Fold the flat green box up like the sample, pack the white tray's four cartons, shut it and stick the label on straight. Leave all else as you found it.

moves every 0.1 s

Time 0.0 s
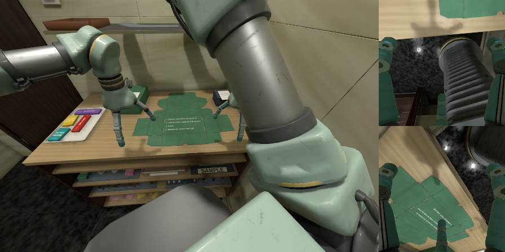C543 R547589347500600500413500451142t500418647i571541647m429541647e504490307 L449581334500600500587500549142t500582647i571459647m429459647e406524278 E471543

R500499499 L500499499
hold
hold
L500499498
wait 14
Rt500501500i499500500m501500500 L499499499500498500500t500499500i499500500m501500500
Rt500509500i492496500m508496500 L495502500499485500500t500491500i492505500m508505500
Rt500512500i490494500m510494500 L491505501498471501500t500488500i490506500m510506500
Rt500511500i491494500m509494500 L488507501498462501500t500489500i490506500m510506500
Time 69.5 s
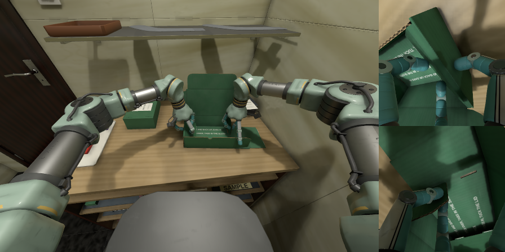C543 R556619370500600499417499445072t500494643i600559623m493506639e597545314 L500617366526597500404526503042t500529633i525484633m476485633e429560322 E500543

L498519499500499517500
L498518499500499513500i501502501m499502501
L498518499501500510500i500502500
L498513500
L498507499500500503500i499502499m500502500
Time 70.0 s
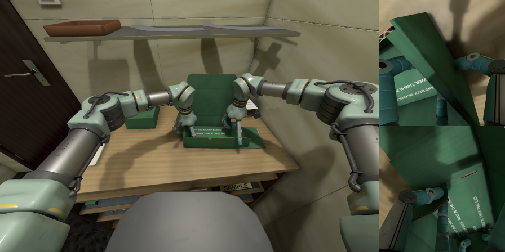C543 R556619369500600499417499445072t500494643i600559623m493506639e597545314 L500626366506600501400506502042t500528633i526485634m475485634e439559324 E500543

Lm500502499
hold
Li499501499
hold
R500500499499500500500i501499499 Lt500495500i494503499m505503499
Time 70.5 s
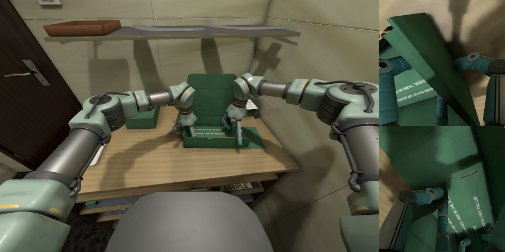C543 R556619369500600499417499445072t500494643i600559623m493506639e597545314 L499626366506600500400506502041t500528633i525486633m475486633e440559324 E500543

R500499500498500500500i502498499 L497498499
R500498501496500500500i502497499 Lt500500499
R500497502496499500500 L497497499500500498500t500502500i495503500m505503500
R500497501495499500500 L498496499i495503500m505503500
R500497501495500500500i501502498 L497496499500500497500t500501500
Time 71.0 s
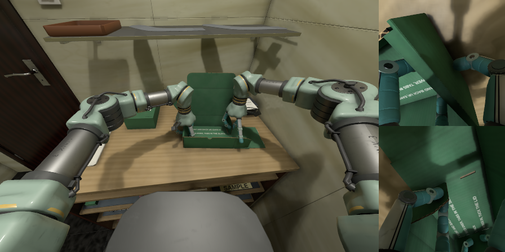C543 R557619370500600493417496445070t500494643i600555626m493507639e593545315 L499626366507600500400507502032t500527633i519488633m480489633e438559324 E500543

R499498501496500501500 L497496499500500497500i495503499m505503499
Ri502504497 L497496499500500496500i495504499m505503499
L498496499500500495500i495504499m505503499
R500499498i500501499 L499496499500500494500i495504500m504503500
Ri498499502 L498496499500500494500i495504500m504503500
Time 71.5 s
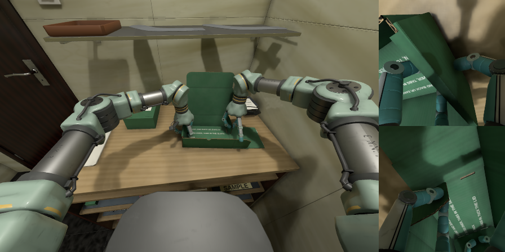C543 R557618370499599489417493445070t500495643i600557625m493507638e591545316 L498624366514599500401514502024t500528633i513491633m486491633e434560323 E500543

L499496498500500495500i500501499m504503500
Ri498499502 L499496498500500495500t500504501m505503500
L499496498500500495500m505504499
L498497499500500495500m505504499
L498498499500500495500m506505498
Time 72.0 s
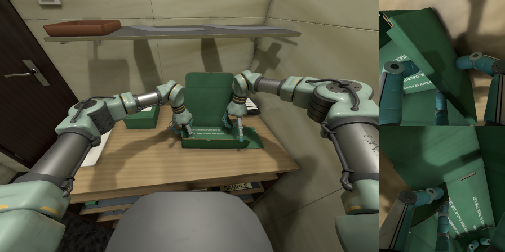C543 R557618370499599489417493445070t500495643i598557626m493507638e592545316 L498623366523597500403523502022t500532634i513492632m492494634e430562322 E500543

L498498499500500495500t500498499i496502498m504504496
L499498499500500496500t500491496i488507492m511508489
L499499499500500496500t500484492i482511484m517512481
Lt500483492i483510484m517512482
L500499499500500497500t500488494i484507487m516509485
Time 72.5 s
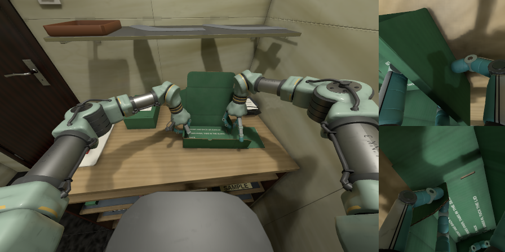C543 R557618370499599489417493445069t500495643i598556626m493507638e592545316 L498623366528596500404528502008t500524630i508499628m496501628e427565321 E500543

L500499498500500497500t500486493i480508487m520509485
L500500498500500497500t500485493
L500501498t500485492i480508485m521509483
L501502499500501498500i480508483m521509481
L501502499t500485490
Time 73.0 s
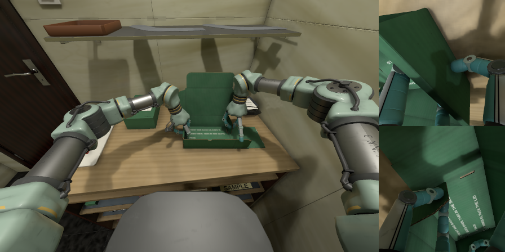C543 R557618370499599489417493445069t500495643i598556626m493507638e592545316 L498624366531595500405531502006t500524632i507500631m497501631e426566321 E500543

L501504499500500498500
L501506499500500497500
L501508499
L501510499500501497500
L501513499
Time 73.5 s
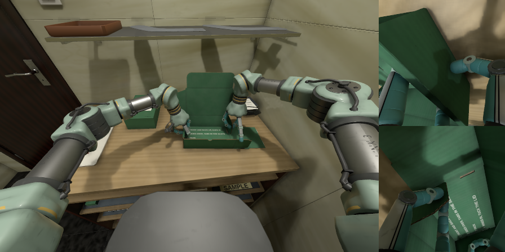C543 R557618371499599489417493445069t500495643i598556626m493507639e592546317 L498624367534594500406534502006t500523630i507499631m497500631e425567321 E500543

L501514499500500497500
L502515499
L502517499t500488496
L502518499499501498500
L502519499
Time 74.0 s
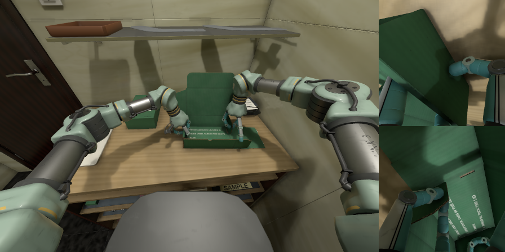C543 R557618371499599489417493445069t500495643i598556626m493507639e592546317 L498626367536593501407536502004t500520625i507498631m497499632e424569321 E500543

L502521499499501498500
L502523499
L502525499
L501500500499500499500
Lt500491501
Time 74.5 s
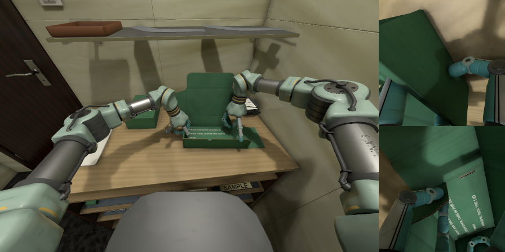C543 R557618371499599489417493445069t500495643i598556626m493507639e591546318 L498626368536593501407536502004t500520625i507498632m497499632e424570321 E500543

hold
Lt500490498i479510480m521512478
hold
hold
hold
